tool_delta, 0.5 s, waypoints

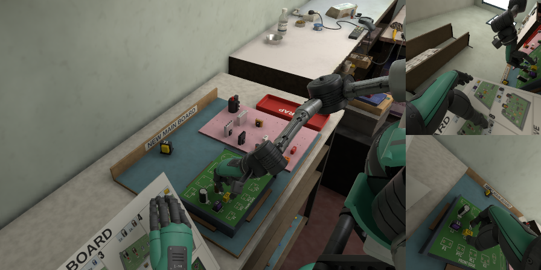R 45 685 586, -1 100 5, -76 -4 65, 11, tips 15 29 125, 15 66 125, 6 44 72, -10 41 64, -22 40 58. L -89 545 367, -39 59 71, -18 71 -68, 96, tips 15 12 123, 21 -106 124, 4 -106 125, -13 -107 122, -28 -104 102. Base. Camera 765, -2 63 78, 100 3 0

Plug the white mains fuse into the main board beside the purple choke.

R488503486500500500506t500496500i500504500m500500502r500499502l500499501 L500500500 B500500500
